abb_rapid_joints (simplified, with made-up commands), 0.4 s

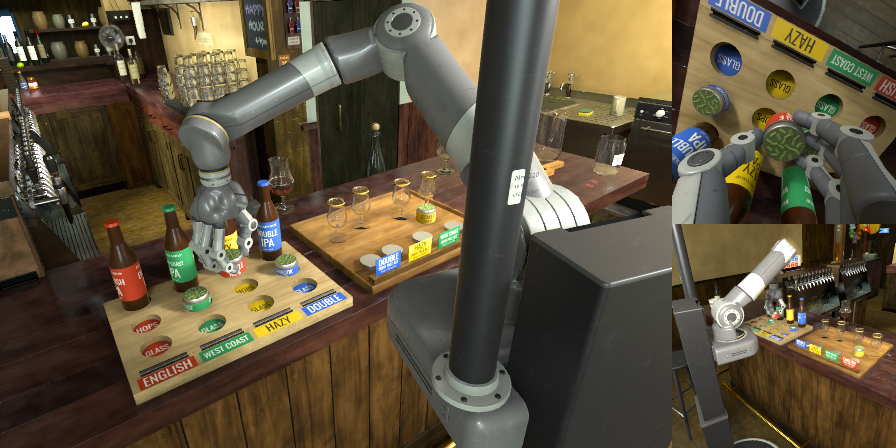R joints -2 52 63 95 -73 78 -72, 475 400 133, 0 -1 -100, -62 78 -1, 50, tips 0 -38 175, 30 20 178, 0 36 178, -30 21 178. Torso joints 987. Base. Camera -376 403 622, 85 -25 -46, -29 -95 -4
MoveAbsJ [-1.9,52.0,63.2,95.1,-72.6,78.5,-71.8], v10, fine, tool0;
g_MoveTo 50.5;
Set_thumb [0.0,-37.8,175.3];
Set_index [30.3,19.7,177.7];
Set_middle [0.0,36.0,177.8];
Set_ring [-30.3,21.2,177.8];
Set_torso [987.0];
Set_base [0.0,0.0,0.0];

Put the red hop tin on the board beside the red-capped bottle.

MoveAbsJ [-17.2,57.5,59.7,79.9,-74.8,84.7,-76.0], v300, fine, tool0;
g_MoveTo 35.6;
Set_thumb [0.0,-11.3,167.3];
Set_index [30.3,5.3,172.8];
Set_middle [0.0,21.3,174.8];
Set_ring [-30.3,6.9,172.9];
